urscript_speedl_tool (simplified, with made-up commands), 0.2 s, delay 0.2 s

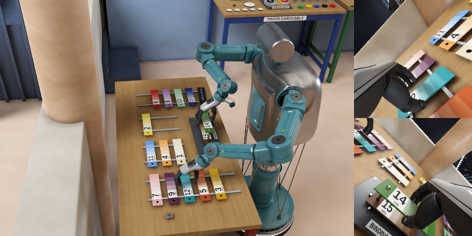R 185 1230 1579, 0 100 2, -99 0 -15, 40, tips 14 19 124, 21 74 125, 4 74 126. L 79 1291 1201, 0 100 -1, 99 0 14, 51, tips 15 -14 125, 21 -80 125, 4 -80 125. Base. Camera 1333, 2 61 79, 100 -2 0

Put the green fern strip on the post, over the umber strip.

right: speedl(in_tool([0.000, 0.000, 0.002, 0.00, 0.00, 0.00]), a=5)
right: rq_move(188)
right: set_thumb([0.000, 0.000, 0.000])
right: set_index([0.000, 0.000, 0.000])
right: set_middle([0.000, 0.000, 0.000])
left: speedl(in_tool([0.000, 0.000, 0.000, 0.00, 0.00, 0.00]), a=5)
left: rq_move(119)
left: set_thumb([0.000, 0.000, 0.000])
left: set_index([0.000, 0.000, 0.000])
left: set_middle([0.000, 0.000, 0.000])
set_base([0.000, 0.000, 0.00])
